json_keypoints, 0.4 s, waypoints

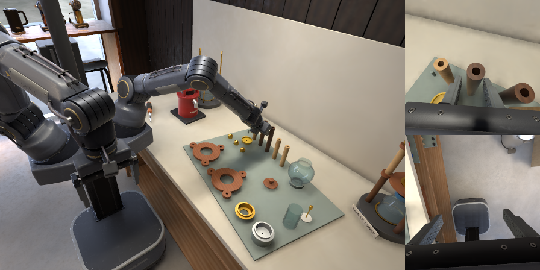R 511 -57 318, 0 0 -100, 0 -100 0, 110. L 364 708 96, -12 68 -72, 99 17 0, 38. Base. Camera 941 -128 781, -63 50 -60, 60 80 4
{"right": {"points": [510.9, -57.3, 437.9, 510.7, 7.6, 317.8, 510.7, -122.4, 318.0]}, "left": {"points": [377.9, 626.4, 182.1, 392.3, 713.3, 95.7, 335.0, 703.6, 95.9]}, "base": [0.0, 0.0, 0.000]}

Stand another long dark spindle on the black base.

{"right": {"points": [511.0, -57.3, 437.8, 510.7, 7.6, 317.8, 510.7, -122.4, 317.9]}, "left": {"points": [377.9, 626.2, 182.3, 373.4, 710.0, 95.9, 353.7, 706.6, 96.0]}, "base": [0.0, 0.1, 0.000]}
